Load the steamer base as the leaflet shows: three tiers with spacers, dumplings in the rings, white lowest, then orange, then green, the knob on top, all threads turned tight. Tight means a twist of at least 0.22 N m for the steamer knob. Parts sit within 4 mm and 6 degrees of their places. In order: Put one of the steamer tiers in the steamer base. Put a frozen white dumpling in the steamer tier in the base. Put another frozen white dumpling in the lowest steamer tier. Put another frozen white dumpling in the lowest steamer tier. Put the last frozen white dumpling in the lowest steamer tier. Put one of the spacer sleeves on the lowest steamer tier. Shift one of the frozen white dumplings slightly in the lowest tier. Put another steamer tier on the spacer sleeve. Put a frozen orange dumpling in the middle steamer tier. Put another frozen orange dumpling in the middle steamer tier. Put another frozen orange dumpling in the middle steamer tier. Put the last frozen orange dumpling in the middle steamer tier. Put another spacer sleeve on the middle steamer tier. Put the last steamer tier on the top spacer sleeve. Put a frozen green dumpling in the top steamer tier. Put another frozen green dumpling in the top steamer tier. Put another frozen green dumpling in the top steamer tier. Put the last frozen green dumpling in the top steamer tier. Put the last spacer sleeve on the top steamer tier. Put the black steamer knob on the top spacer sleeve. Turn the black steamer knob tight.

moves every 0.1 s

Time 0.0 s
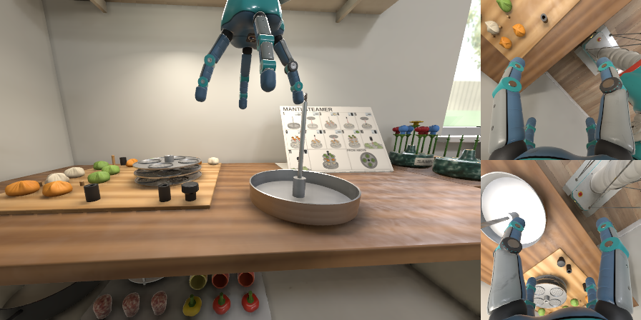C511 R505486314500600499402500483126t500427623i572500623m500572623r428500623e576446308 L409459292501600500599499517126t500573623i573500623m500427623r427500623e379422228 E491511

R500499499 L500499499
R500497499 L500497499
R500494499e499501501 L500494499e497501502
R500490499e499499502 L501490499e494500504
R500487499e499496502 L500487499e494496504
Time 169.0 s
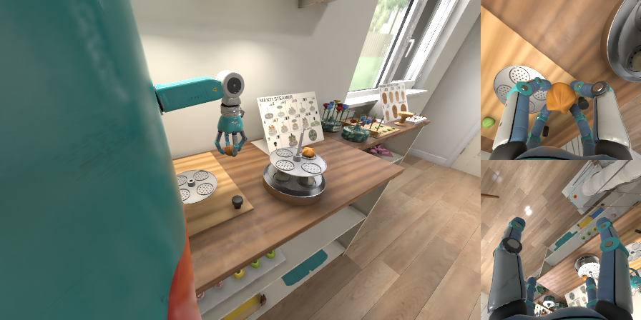C532 R583480256500600500449500586126t500427623i572500623m500572623r428500623e601459193 L494568380499600500593501535043t500528623i529500623m500471623r472500623e430520343 E560532

L541490526500519500500e544490521
R499499500 L541490526500519499500e545490518
L542490526500518499500e547488515
L541491525501518500500e549486512
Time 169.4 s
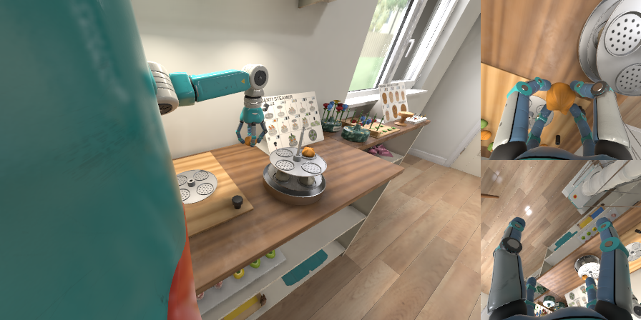C532 R583480256500600500449500586126t500427623i572500623m500572623r428500623e601458193 L513565392500600500600500508043t500528623i529500623m500471623r472500623e450515351 E560532

L542491521501518500500e551485508
L546492515500518499500e553484504
L546495503500515499500e548488499
L541499487501510500500
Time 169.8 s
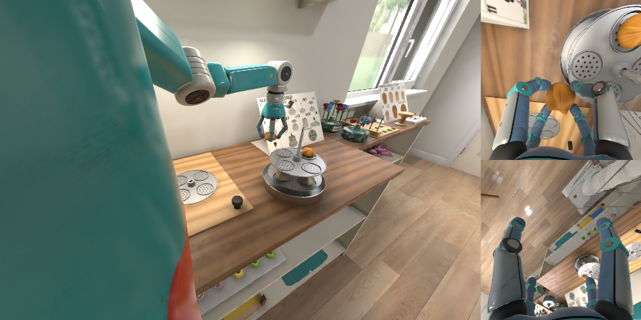C532 R583481256500600500449500586126t500427623i572500623m500572623r428500623e601458193 L532563396500600500599500484043t500528623i529500623m500471623r472500623e472509353 E560532

L532501479
L521501479
L511500484
L504500492
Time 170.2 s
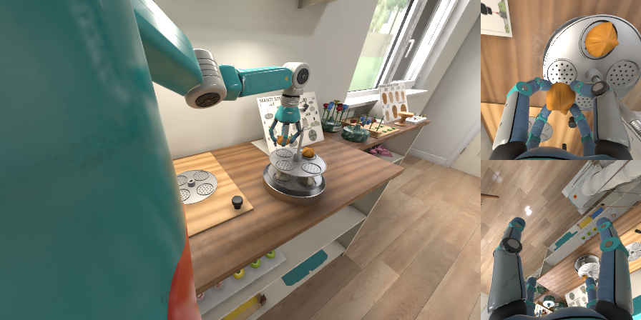C532 R583480256500600500449500586126t500427623i572500623m500572623r428500623e601458193 L541564388500600500598500482043t500528623i529500623m500471623r472500623e479510351 E560532

L501500497
L500499499500501500500
hold
hold
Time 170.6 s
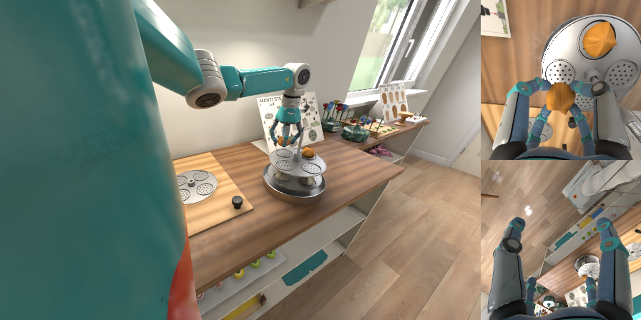C532 R583480256499600500449500586126t500427623i572500623m500572623r428500623e601458193 L541564388499600500598501481043t500528623i529500623m500471623r472500623e479511350 E560532

hold
hold
hold
hold
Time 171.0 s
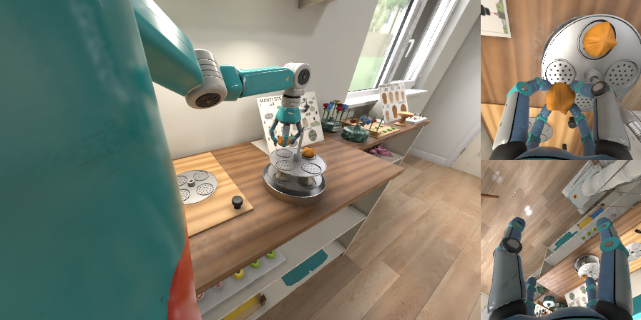C532 R583480256499600500449500586126t500427623i572500623m500572623r428500623e601458193 L541564388499600500598501481043t500528623i529500623m500471623r472500623e479510350 E560532

L504511504
L508523507
L507524505500500499500
L504518503500500499500
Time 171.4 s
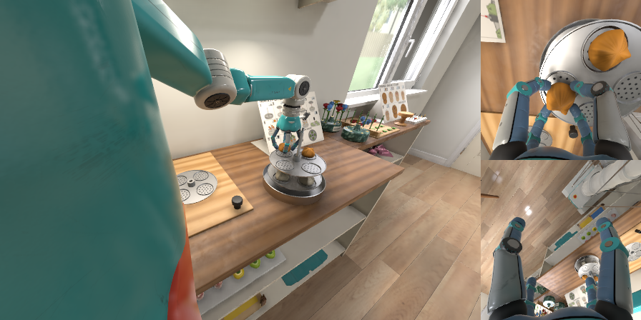C532 R583481256499600500449500586126t500427623i572500623m500572623r428500623e601458193 L543573390500600500598500482043t500528623i529500623m500471623r472500623e485510348 E560532

L500509501
hold
hold
L499499500
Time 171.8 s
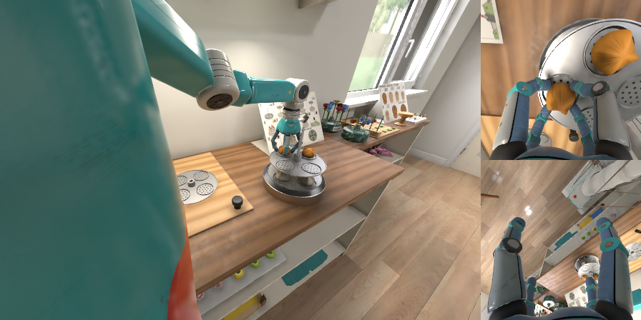C532 R583480256500600500449500586126t500427623i572500623m500572623r428500623e601458193 L544575391500600500598500482043t500528623i529500623m500471623r472500623e486511348 E560532

hold
Lt500499499m500502499r502500499
Lt500499500i499500500m500501500r501500500
Lt500501500i501500500m500499500r499500500
Lt500502500i502500500m500498500r498500500
Lt500504500i504500500m500496500r496500500
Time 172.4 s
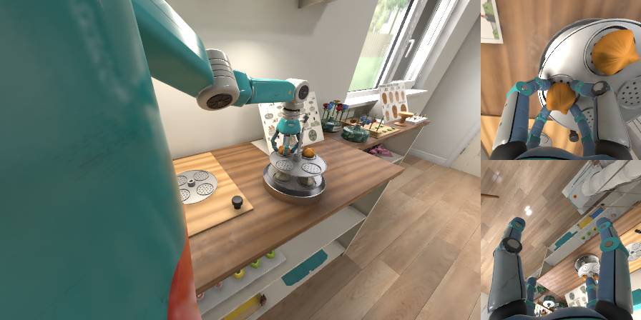C532 R583480256499600500449500586126t500427623i572500623m500572623r428500623e601458193 L544575391500600500598500482045t500529623i530500623m500470623r471500623e486511347 E560532

Lt500505500i505500500m500495500r495500500
Lt500507500i507500500m500493500r493500500
Li505500500m500495500
hold
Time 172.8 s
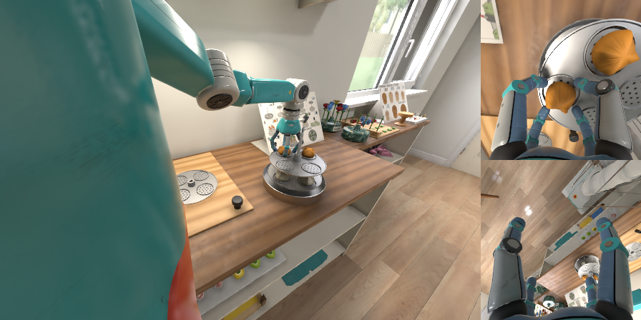C532 R583480256499600500449500586126t500427623i572500623m500572623r428500623e601458193 L544575391500600500598500482058t500536623i536500623m500464623r464500623e486511348 E560532

hold
L499496499
L499482499
L497468502500499500500
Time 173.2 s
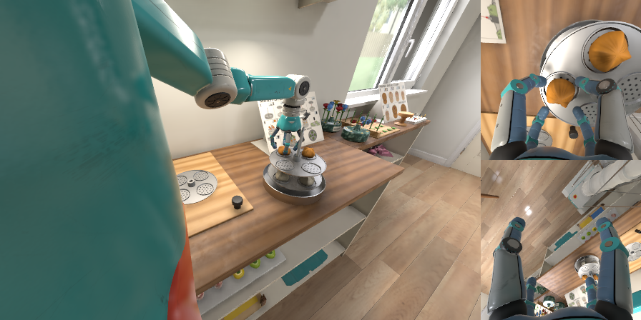C532 R583480256499600500449500586126t500427623i572500623m500572623r428500623e601458193 L544570391500600500598500482060t500537623i537500623m500463623r463500623e485510348 E560532

L485468512500494500500e487494509
L471476521500489500500
L459488523500485500500
L453496519500484500500
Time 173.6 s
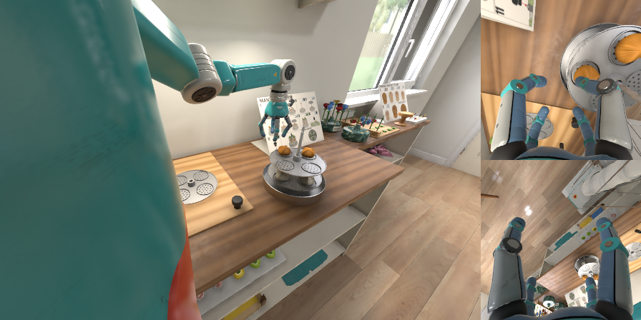C532 R583480256499600500449500586126t500427623i572500623m500572623r428500623e601458193 L530562399500600500600500499060t500537623i537500623m500463623r463500623e476508353 E560532

L448501506500483500500
L447503495500483500500
L446504489500484500500e444515494
L446504486499484500500e446513490
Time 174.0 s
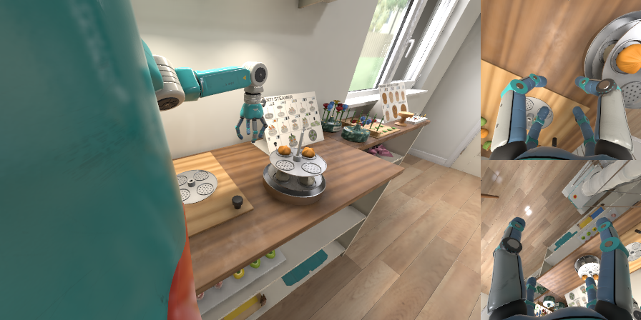C532 R583480256499600500449500586126t500427623i572500623m500572623r428500623e601458193 L508564397500600501597500524060t500537623i537500623m500463623r463500623e454513353 E560532

L447504484499484500500e446509488
L449504482500484500500e448506485
L449505479500483500500e449505481
L450504477500483500500e451504478
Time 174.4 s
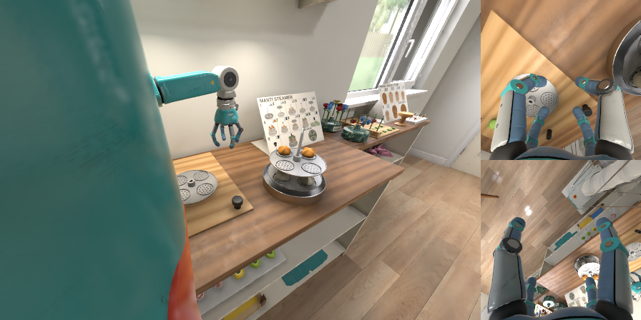C532 R583480256499600500449500586126t500427623i572500623m500572623r428500623e601458193 L485566389500600501588499547060t500537623i537500623m500463623r463500623e430516346 E560532

L451505475499484500500e453504475
L453505473499484500500e456503472
L455505470500484500500e458502468
L456505467500484500500e460502464
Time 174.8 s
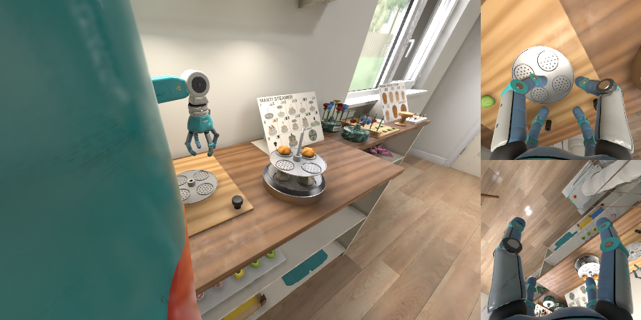C532 R583480256499600499449500586126t500427623i572500623m500572623r428500623e601458194 L466568376500600501574499567060t500537623i537500623m500463623r463500623e411517333 E560532

L457506464499484500500e463502460
L460506463499484500500e467502458
R500499499 L463505461500484500500e469501455
L465505459500484500500e472500452
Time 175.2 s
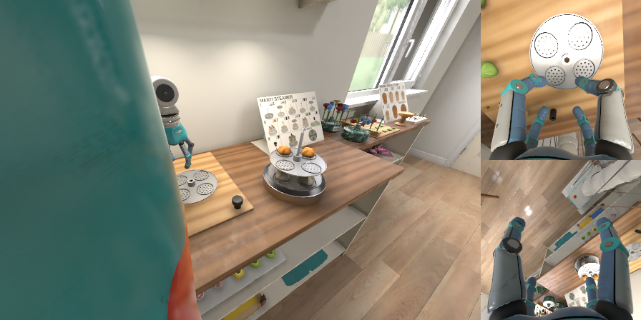C532 R583480256499600499449500586126t500427623i572500623m500572623r428500623e601458193 L449571360501600501556499583060t500537623i537500623m500463623r463500623e395518315 E560532

L467506456500484501500e476498449
L470506454499484500500e480497446
L474506453499483500500
L476507451500483500500
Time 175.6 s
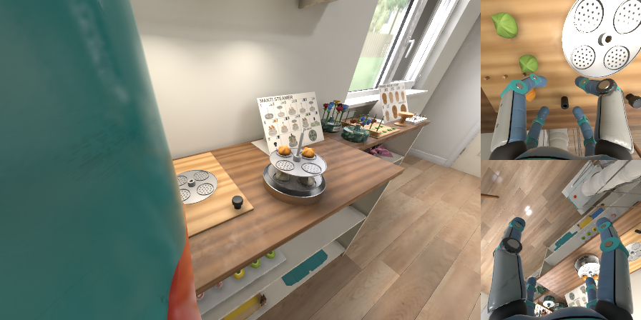C532 R583480256500600500449500586126t500427623i572500623m500572623r428500623e601458193 L436574340500600500533500594060t500537623i537500623m500463623r463500623e387517291 E560532

L477509452500484500500
L477513454500484500500
L475519460500484500500
L475523468499485500500
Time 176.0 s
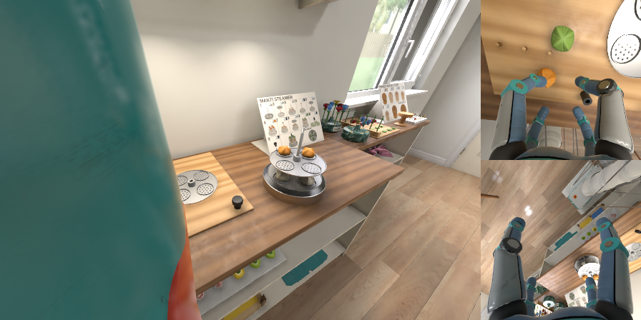C532 R583480256500600500449500586126t500427623i572500623m500572623r428500623e601459194 L426581322500600501509499600060t500537623i537500623m500463623r463500623e385513266 E560532

L478522478499488500500
L484517486500492500500
L491509493500496500500
L497503498
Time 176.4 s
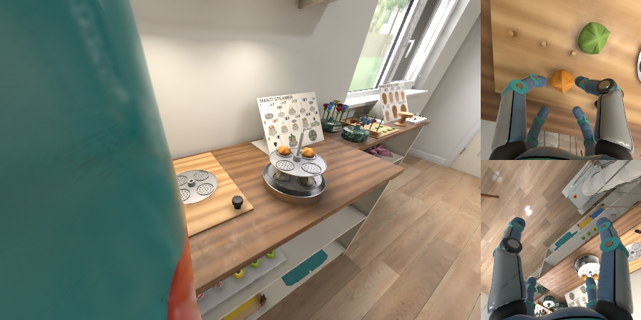C532 R583480256500600500449500586126t500427623i572500623m500572623r428500623e601459193 L420588316500600500499500600060t500537623i537500623m500463623r463500623e387511256 E560532

L499500500
hold
R499499500
hold
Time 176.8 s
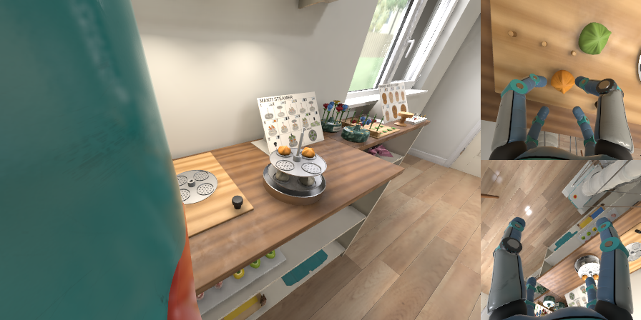C532 R583480256500600500449500586126t500427623i572500623m500572623r428500623e601459193 L420588316500600500499500600060t500537623i537500623m500463623r463500623e387511256 E560532

hold
hold
hold
L501509501500501500500t500501500i502500500m500499500r499500500
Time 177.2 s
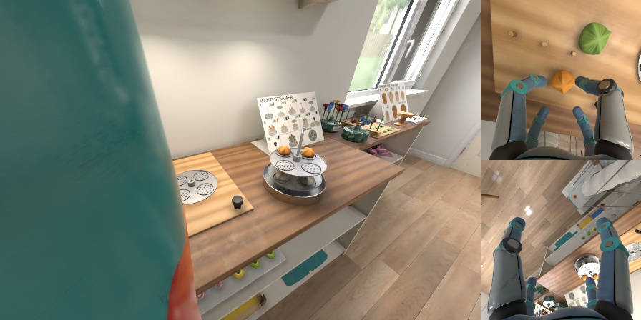C532 R583480256500600500449500586126t500427623i572500623m500572623r428500623e601459194 L420588316500600500499500600060t500537623i537500623m500463623r463500623e387511256 E560532

L501519503500502501500
L501522503
L500520501500501500500t500501500m500499500r499500500
L500517500
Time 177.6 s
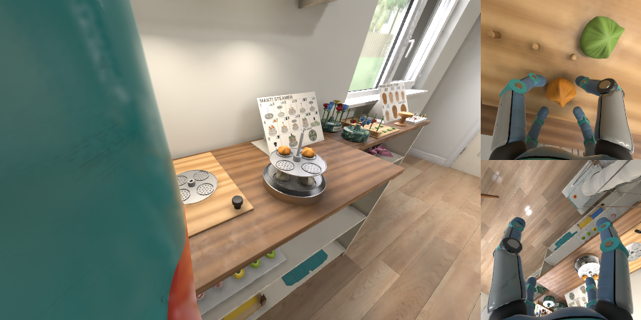C532 R583480256500600500449500586126t500427623i572500623m500572623r428500623e601459193 L420598317500600500501500600062t500538623i538500623m500462623r462500623e390516258 E560532

L501514500
L501508500
hold
hold
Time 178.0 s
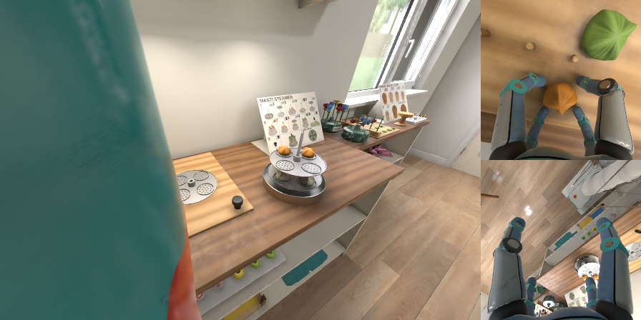C532 R583480256500600500449500586126t500427623i572500623m500572623r428500623e601459193 L421601317500600500501500600063t500538623i538500623m500462623r462500623e391518259 E560532

L499499500
Lt500496500i496500500m500504500r504500500
Lt500495500i495500500m500505500r505500500
Li495500500m500505500r505500500
